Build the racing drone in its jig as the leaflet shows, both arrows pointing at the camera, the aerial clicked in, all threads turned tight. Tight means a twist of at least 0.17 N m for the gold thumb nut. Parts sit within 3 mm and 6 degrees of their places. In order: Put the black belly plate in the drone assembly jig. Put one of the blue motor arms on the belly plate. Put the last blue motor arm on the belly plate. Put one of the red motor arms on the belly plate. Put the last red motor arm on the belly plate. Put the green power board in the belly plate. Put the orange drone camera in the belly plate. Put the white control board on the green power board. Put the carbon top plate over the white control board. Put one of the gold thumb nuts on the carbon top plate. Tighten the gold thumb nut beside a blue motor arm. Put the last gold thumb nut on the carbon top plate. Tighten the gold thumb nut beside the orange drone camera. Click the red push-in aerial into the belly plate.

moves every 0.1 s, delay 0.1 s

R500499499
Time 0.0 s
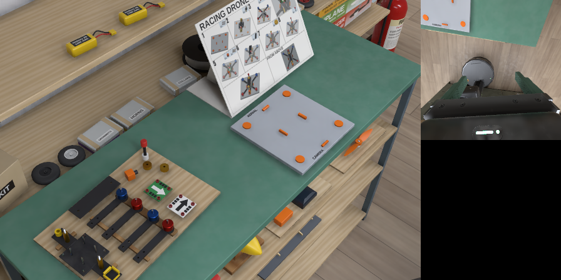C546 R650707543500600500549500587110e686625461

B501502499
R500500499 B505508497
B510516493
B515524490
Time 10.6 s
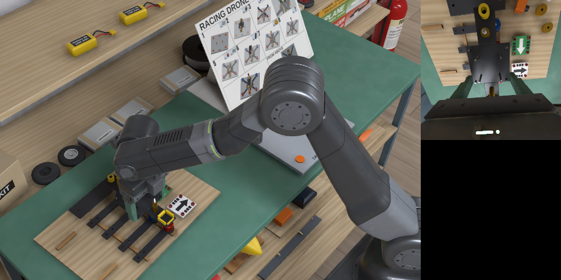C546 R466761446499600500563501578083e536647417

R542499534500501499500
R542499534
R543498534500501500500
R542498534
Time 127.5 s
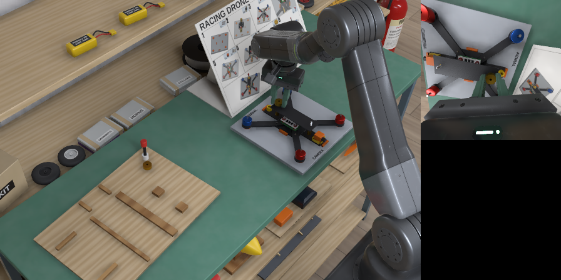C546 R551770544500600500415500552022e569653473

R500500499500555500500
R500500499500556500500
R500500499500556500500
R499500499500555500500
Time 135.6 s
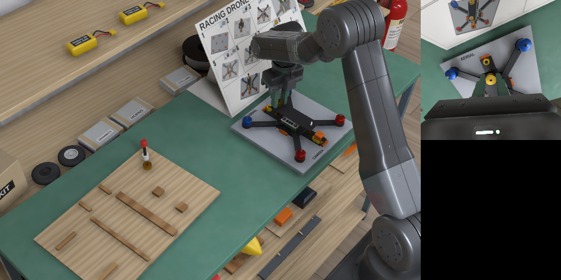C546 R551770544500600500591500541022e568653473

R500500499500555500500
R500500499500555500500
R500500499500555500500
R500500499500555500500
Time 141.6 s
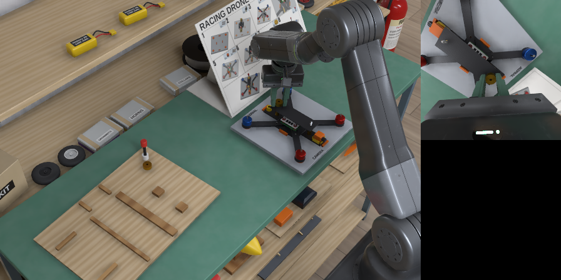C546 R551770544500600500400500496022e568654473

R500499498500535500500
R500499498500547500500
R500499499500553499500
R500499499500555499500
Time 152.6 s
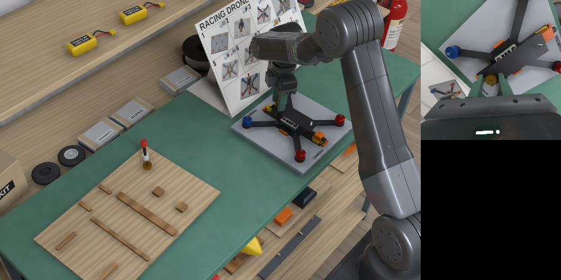C546 R551771544500600499536499407033e568654473

R500499499500444500500
R500499499500444500500
R501499499500445500500
R500499499500445500500
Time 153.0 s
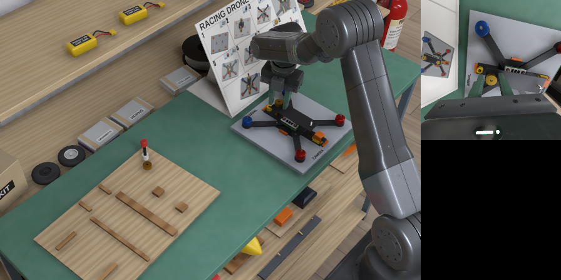C546 R551771544500600499593500465033e568654473

R500499499500445500500
R500499499500445500500
R500499498500445501500
R500499498500444501500
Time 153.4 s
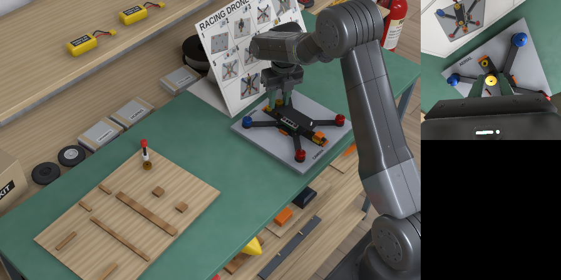C546 R551771544500600499589500545033e568654473

R501499499500444500500
R501499499501445500500
R500499499501445500500
R500499499500445500500
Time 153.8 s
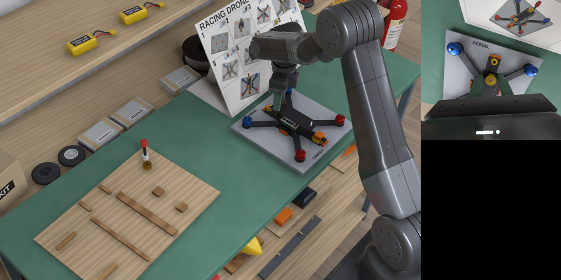C546 R551771544500600500527500596033e568654473

R500500499500445500500
R500500499500445500500
R500499499500445500500
R500499499500444500500
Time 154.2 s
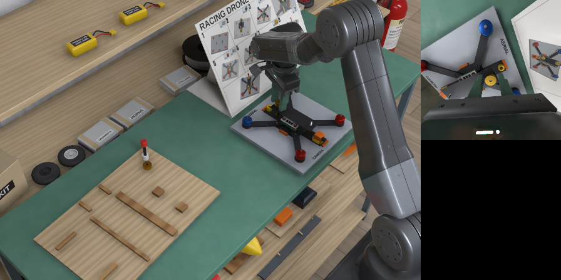C546 R551771544500600500447500585033e568654473

R500499499500444500500
R500499499500450500500
R500499499500459501500
R501499498500472501500
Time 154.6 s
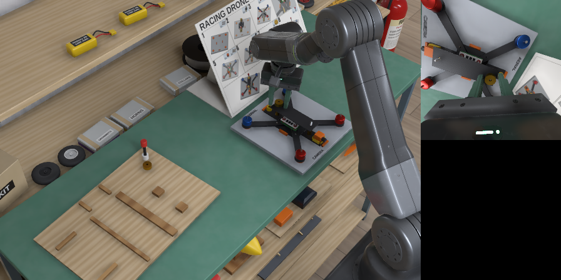C546 R551771544500600499402501520033e568654473

R501499499501487500500
R500499499
hold
hold
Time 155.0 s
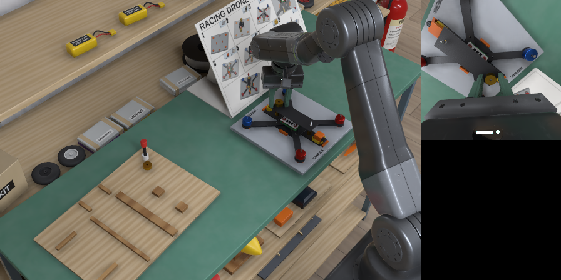C546 R551771544500600500400500494033e568654473

R500499499500501500467
hold
hold
hold
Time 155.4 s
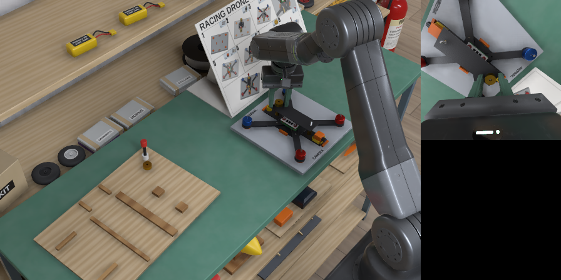C546 R551771544500600500400500495027e568654473

hold
hold
R500499499500510500500
R500499499500530500500
R500499499500543500500
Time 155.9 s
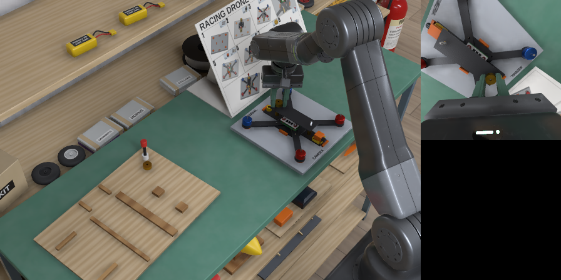C546 R551771544500600500400500501022e568654473

R500499499500547500500
R500499499500548500500
R500499499500548500500
R500499499500548500500
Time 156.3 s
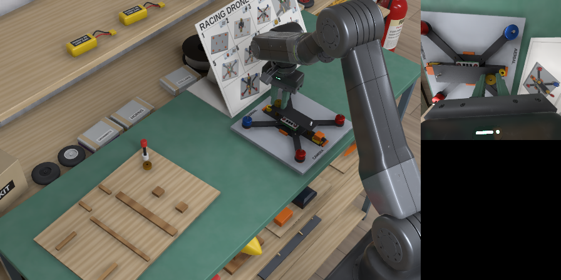C546 R551771544500600500423500564022e568654473

R500499499500548500500
R499499499500548500500
R499499499500548500500
R499499500500548500500
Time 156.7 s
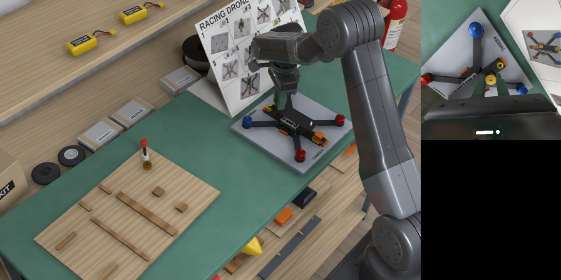C546 R551771543500600500484500599022e568654473

R499499500500548500500
R499499500500548500500
R499499500500548500500
R500499500501544500500
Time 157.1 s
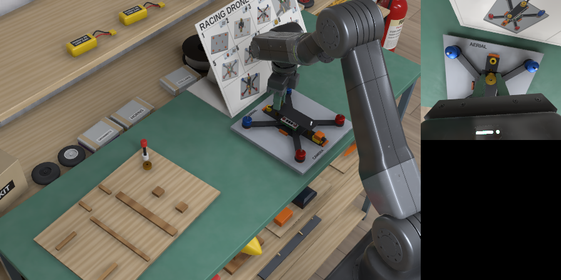C546 R551771543500600499554500584022e568654473

R500499500501537500500
R500499500500533500500
R500499500500532500500
R500499500501532500500
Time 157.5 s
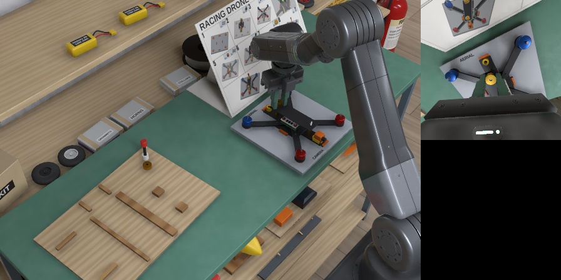C546 R551771543500600499592500540022e568654473

R500499500501531500500
R500499500500531500500
R500499500500532500500
R500499500500532500500
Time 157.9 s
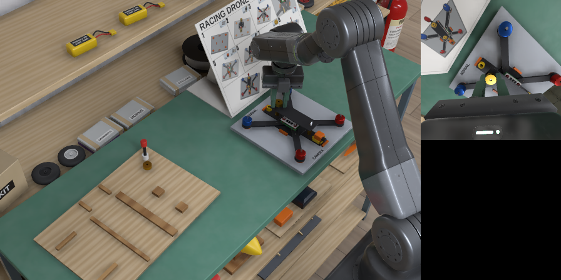C546 R551771543500600499600500494022e568654473

R500499500500532500500
R500499500500532500500
R500499500500532500500
R499499499500527500500
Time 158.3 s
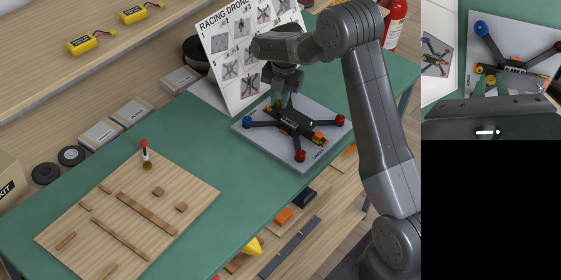C546 R551771543500600499586500449022e568654473

R500499499500489500500
hold
hold
hold
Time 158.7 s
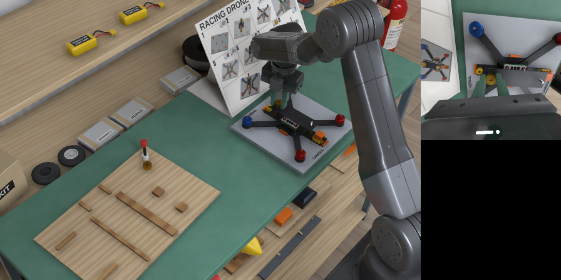C546 R551771543500600499584500446022e568654473

hold
R501499500501505500500
R501499500501512500500
R500499499500515500500
R500499499500516500500
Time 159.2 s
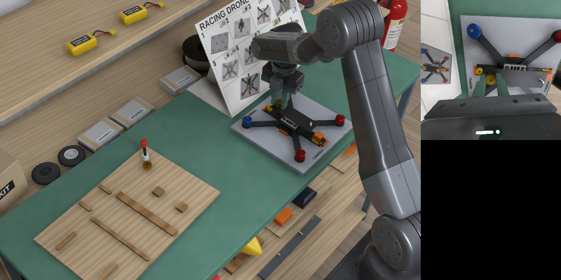C546 R551771544500600500580500440022e568654473

R500499499500511500500
hold
hold
R500499498500501500510
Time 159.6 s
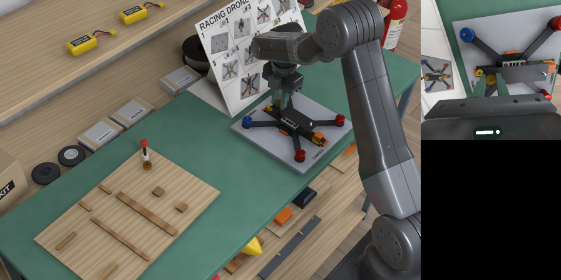C546 R551771544500600500571500429022e568654473

hold
hold
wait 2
R500499499
hold
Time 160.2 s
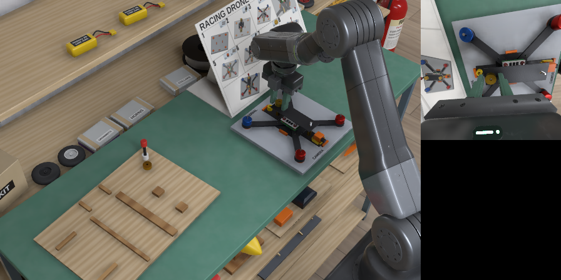C546 R551771543500600499570500429032e568654473

hold
R499487498500499500500
R495475496500495500503
R484475489500482500500
R472483483500470500504
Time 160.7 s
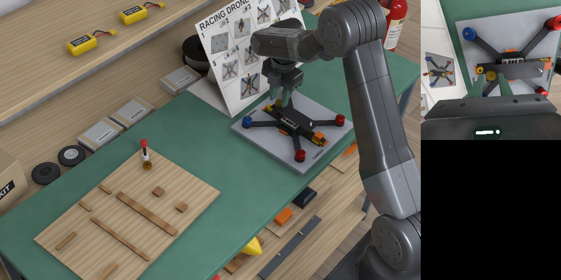C546 R550766543500600499572500431032e569652471

R466490480500464500500
R466494480500462500504
R467497480500462500500
R467498480500463501500
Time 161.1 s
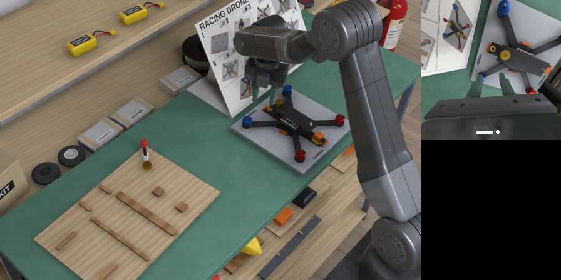C546 R537761536500600500597499475038e564649465

R467499480500463501500
R467499480500462500500
R466499480500462500500
R466499480500463501503
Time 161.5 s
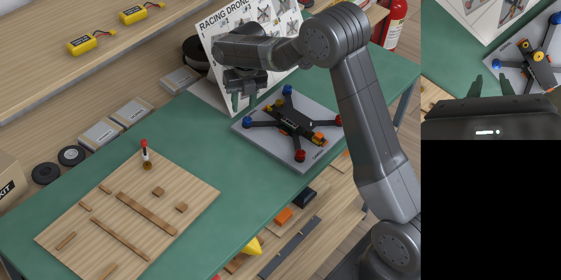C546 R522760527500600500595500531038e557649460

R467500480500463501500
R467500480500462500500
R467499480500462500500
R466499481500463501503
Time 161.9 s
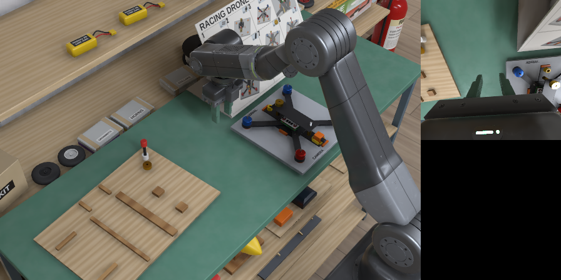C546 R507760519500600500563500578038e550650455

R467499480500463501500
R467500480500462500500
R467499480500462500500
R467499481500463500500
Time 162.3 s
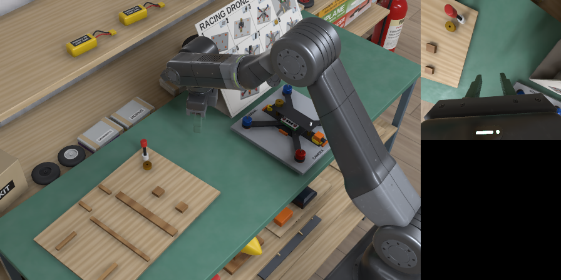C546 R492760511500600500511500599041e543653451

R468499481500463500500
R467500481500462501500
R467499480500462501500
R467499480500463500500
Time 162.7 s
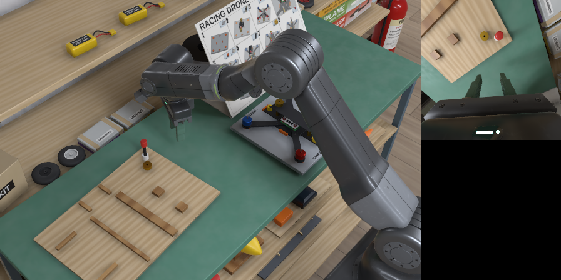C546 R477760503500600500456500590041e536656447

R467499481500464500500
R469501482500467501500
R478504486500479501500
R487507491500491500500
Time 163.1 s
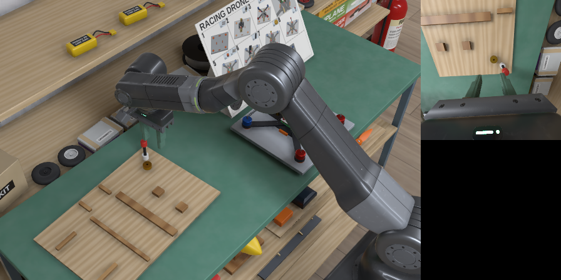C546 R463761495500600500416500554041e528662443

R494505497500497500500
hold
R502499500
hold
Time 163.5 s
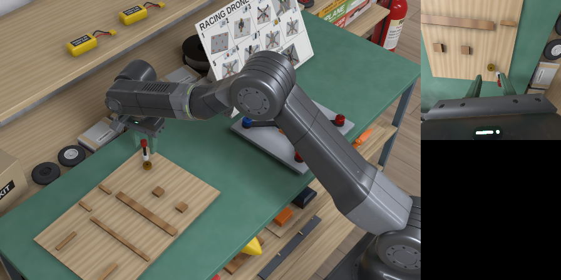C546 R459763493501600500412501547041e526664442

hold
hold
R502500501
R503500501
hold
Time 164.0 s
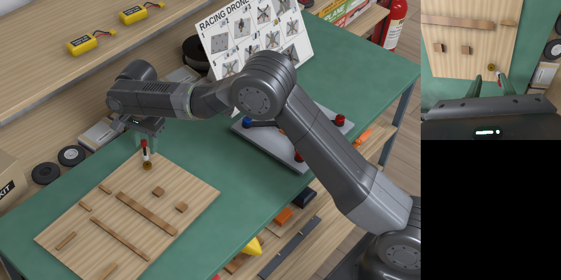C546 R459763493500600500412500547041e526664442

hold
hold
R501508500500500501494
R500517500
R500523501
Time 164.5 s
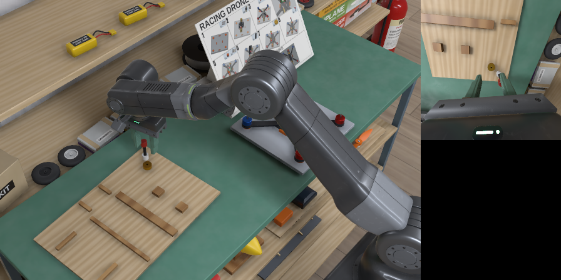C546 R459764493500600500412500547041e526664443

R500524500
R501524500
R501523500
R502520500
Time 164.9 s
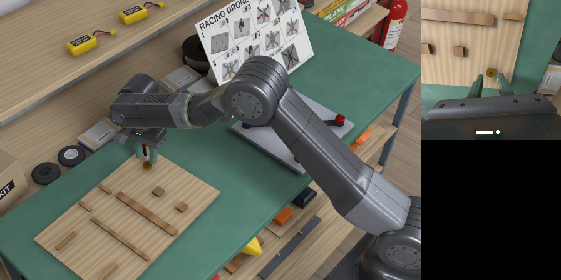C546 R459775493500600500412500547035e523669444

R502515500
R501507500
R501502499
hold
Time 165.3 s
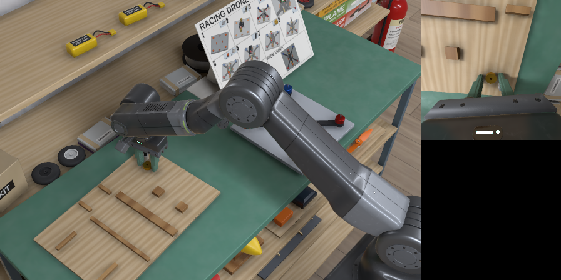C546 R459782493500600500412500547035e521673445

R501499500500501501465
hold
R501499500500500500500
hold
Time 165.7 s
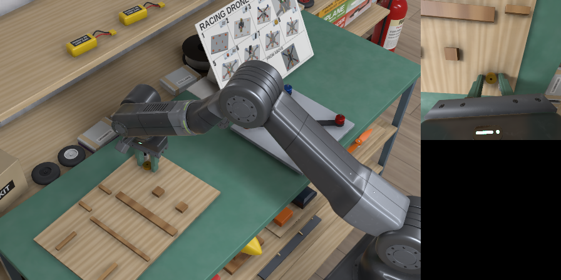C546 R459782493499600500412499548035e521672445

hold
hold
hold
hold
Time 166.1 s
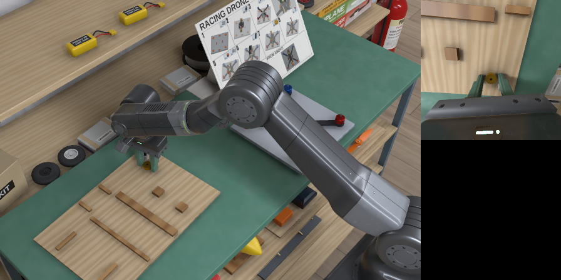C546 R459782493499600500412500547024e521673445

hold
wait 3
R501486500
R502472500
R508460502500498500500
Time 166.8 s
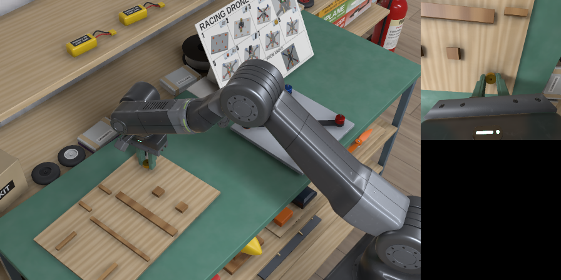C546 R459778493499600500412499547022e521672445

R516456504500497500500
R530462508500496500500
R542473511500495500500
R549485514500494500500
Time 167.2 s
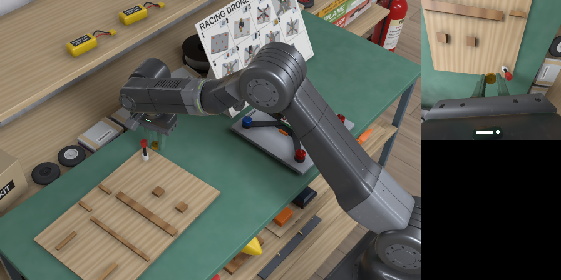C546 R468762496499600500410499543022e530660443

R551493514500494500500
R552498515500495499500
R553499515500495499500
R553499514500494500500
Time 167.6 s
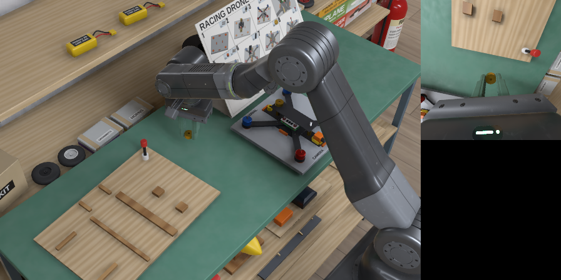C546 R490759502499600500406499535022e542650445

R552499514500494500500
R552499514500495500500
R552499514500495499500
R552499514500494499500
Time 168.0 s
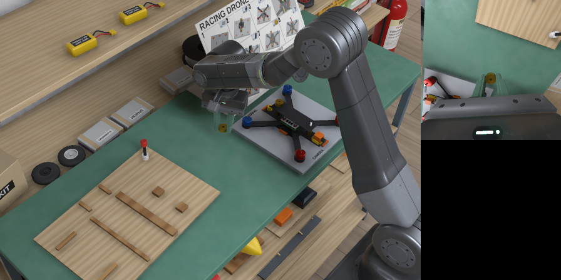C546 R513759508499600499404499527022e554644448

R552499514500494500500
R552499514500495500500
R552499514501495499500
R552500514501494499500
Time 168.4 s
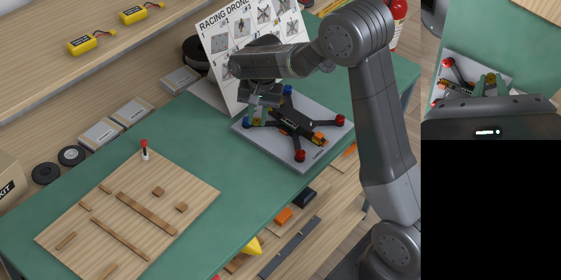C546 R535759514499600499402499519022e565640451

R552499514500494500500
R552500514500495500500
R551500513500495499500
R547501512500495499500
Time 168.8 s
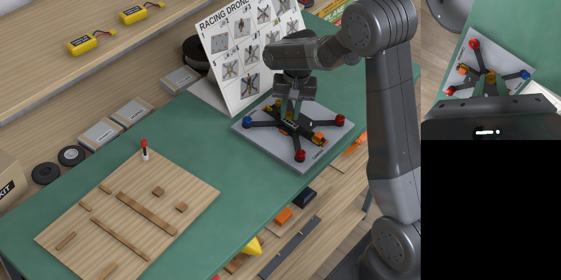C546 R558760520499600499401499510022e575638454

R540503511500496500500
R526509507
R512514502
R503511499501500499500
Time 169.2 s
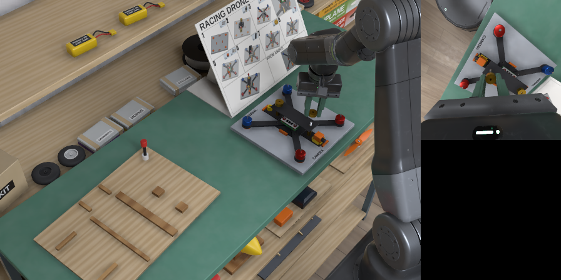C546 R572762524498600499400499506022e582639459

hold
hold
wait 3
R499499498
hold
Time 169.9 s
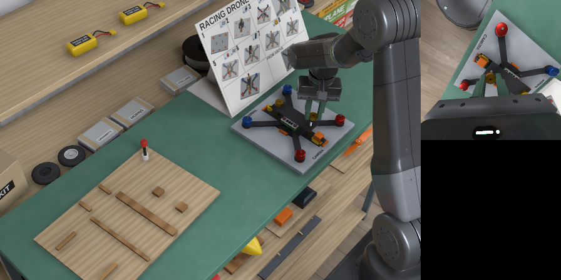C546 R573765524499600499400499506022e581640460

hold
hold
R500500498500501500500
R499502497500502500500
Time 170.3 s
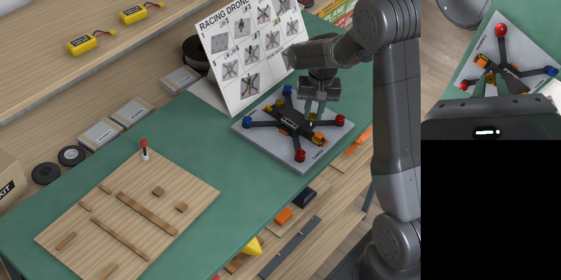C546 R572765524499600499400499506022e581640460

R499504497500502500500
R499504498
R500504499
R500504499
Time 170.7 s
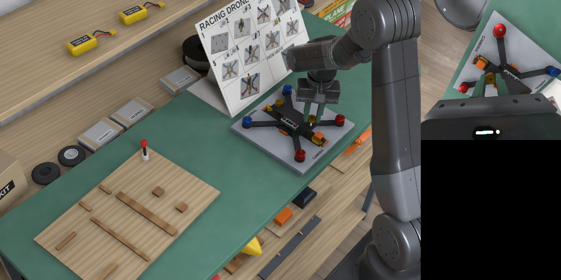C546 R572766524499600499400499508022e580640461

R500504499
R500504499
R501504499
R501504499
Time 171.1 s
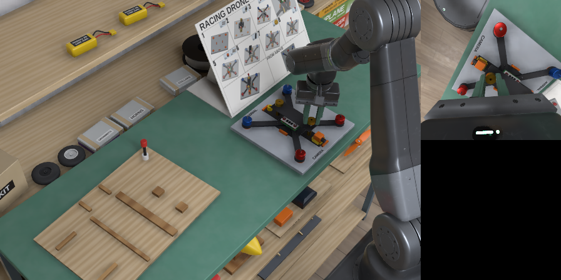C546 R572769524499600499400499508022e580641462

R500503499
hold
hold
R500501499500514500500
R501501499500529500500
